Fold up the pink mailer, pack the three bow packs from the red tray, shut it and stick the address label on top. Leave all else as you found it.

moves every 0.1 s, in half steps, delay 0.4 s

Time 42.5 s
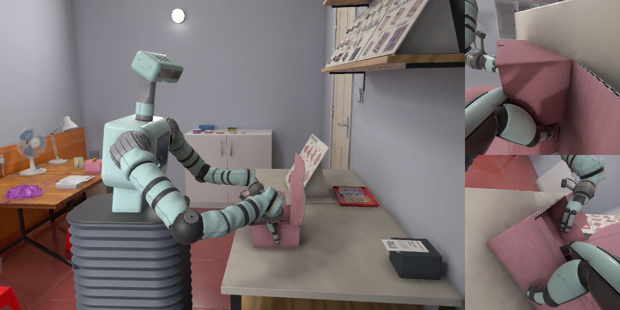C512 R537635546524597505503495600031t513527605i518571605m503570606e469595481 L542636602568573496505500600000t511466604i517456605m502456605e465609679

Ri499480496
Rt504524488i499482496m500490497
R500496504498500499500t504524488
R499496506489500499500
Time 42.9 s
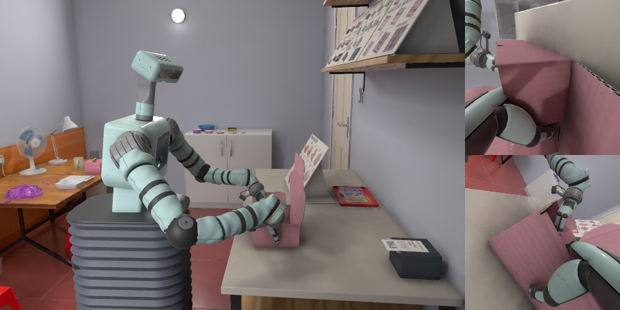C512 R537635545524596515503484599023t513531603i518567605m504567605e465597480 L542636602568573496506500600000t511466604i517456605m502456605e465609679

R498496508480500500500m500493498
R499496511478500501500
R499496511478500501500
R499496511476500500500
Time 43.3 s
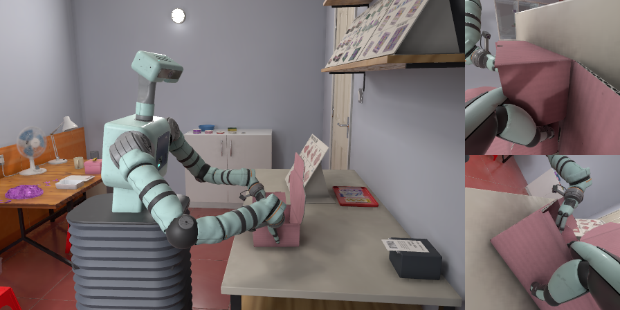C512 R537635545524596510503488599016t512534602i517562605m503563604e466596480 L542636602568573496506500600000t511465604i517456605m502456605e465609679

R499496511480500500500
R498494508500500500500t504521489m500497500 Lt506472485
R498496504518500499500i500489498
R498498499524500500500t504524488i500486496m500494499
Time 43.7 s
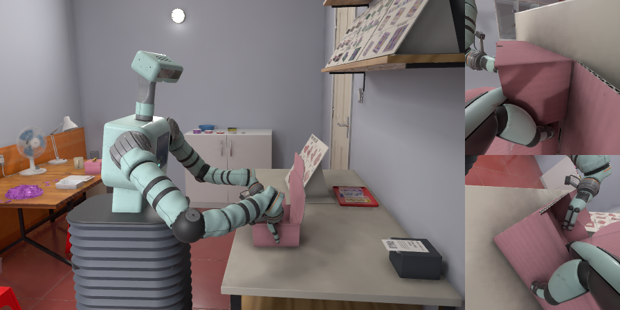C512 R537635545524597495504504600013t512535602i517560604m503561604e470593481 L542636602568573496506500600000t511465604i517456605m502456605e465609679

R498496499527500499500
R499496502527500499500i500485496m500493498
R499496502524500500500
R499496502514500498500
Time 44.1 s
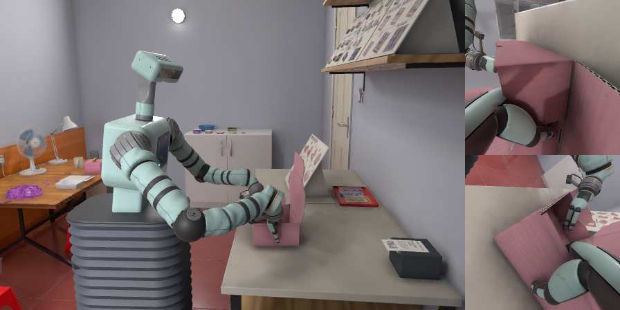C512 R537635545524597498504501600011t513536602i517560605m503560604e470593481 L542636602568573496506500600000t511465604i517455605m502456605e464609679

R500496504505500498500
hold
R498496504
R498496504500500500500
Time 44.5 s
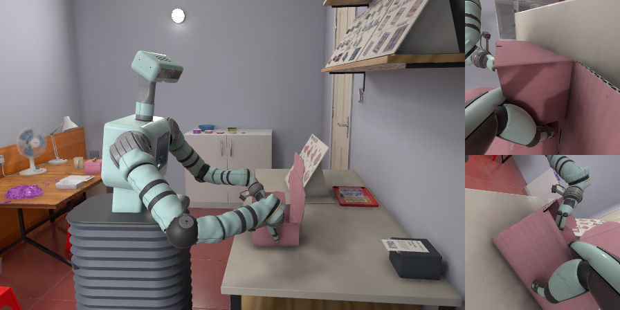C512 R537635545524596515504484599009t512537602i518558605m503560604e466597480 L542636602568573496506500600000t511465604i517455605m502456605e464609679

R499496506491500500500
R498496508480498500500
R500494509476498500500
R499496511476500500500
R499496511476500500500
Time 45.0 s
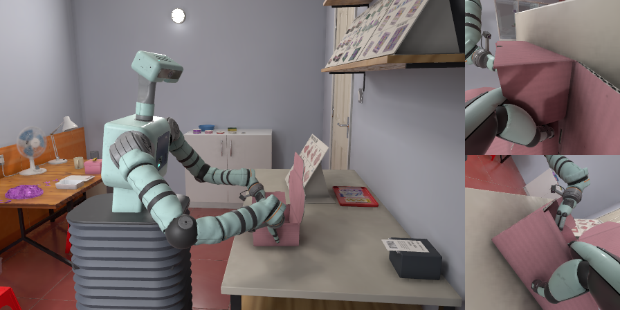C512 R537635545525596514504484599009t512537602i518558605m503559604e465597480 L542636602568573496506500600000t511465604i517455605m502456605e464609679

R499496511479500502500
R499496506497500501500
R498496504516500499500
R498496499525500498500t504524488i499486495m501494499
